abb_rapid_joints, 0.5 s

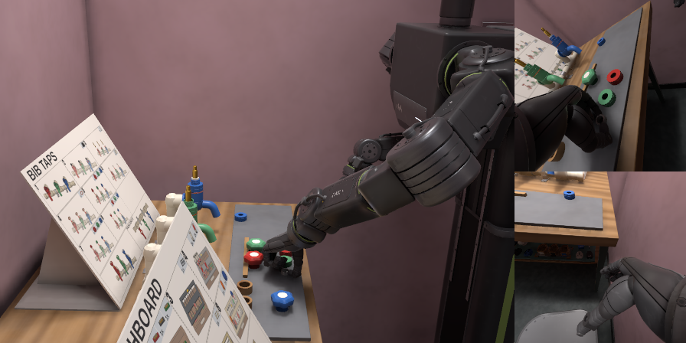R joints -54 3 10 136 24 -55 31, 207 -198 -25, -3 54 -84, 84 -44 -31, 81, tips 13 -10 103, 18 89 104, 3 90 105, -11 90 102, -24 88 86. L joints 74 53 -120 116 26 -28 50, 404 134 6, 0 0 -100, -64 77 0, 6, tips 15 -25 91, 15 -51 92, 5 -37 62, -8 -34 55, -18 -33 50. Torso joints 759. Camera 573 1100 570, -10 -94 -33, -99 10 3
T_ROB_R: MoveAbsJ [-53.9,2.5,9.8,135.8,24.0,-54.9,30.6], vmax, fine, tool0;
T_ROB_R: g_MoveTo 80.6;
T_ROB_R: Set_thumb [12.6,-10.4,103.3];
T_ROB_R: Set_index [17.7,89.0,104.3];
T_ROB_R: Set_middle [3.3,89.6,105.3];
T_ROB_R: Set_ring [-10.5,89.9,102.2];
T_ROB_R: Set_little [-23.7,87.8,85.8];
T_ROB_L: MoveAbsJ [74.5,53.1,-120.0,116.1,26.1,-27.7,49.7], vmax, fine, tool0;
T_ROB_L: g_MoveTo 6.4;
T_ROB_L: Set_thumb [14.6,-24.9,91.2];
T_ROB_L: Set_index [15.0,-51.2,92.1];
T_ROB_L: Set_middle [5.4,-36.6,62.2];
T_ROB_L: Set_ring [-8.3,-33.9,55.5];
T_ROB_L: Set_little [-17.9,-32.8,49.8];
Set_torso [758.7];

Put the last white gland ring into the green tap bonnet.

T_ROB_L: MoveAbsJ [77.9,54.3,-120.9,118.9,29.3,-28.9,48.1], vmax, fine, tool0;
T_ROB_L: g_MoveTo 0.0;
T_ROB_L: Set_thumb [14.6,-30.0,88.9];
T_ROB_L: Set_index [16.0,-47.2,89.3];
T_ROB_L: Set_middle [5.4,-36.6,56.8];
T_ROB_L: Set_ring [-8.3,-33.9,51.2];
T_ROB_L: Set_little [-17.1,-33.8,46.9];
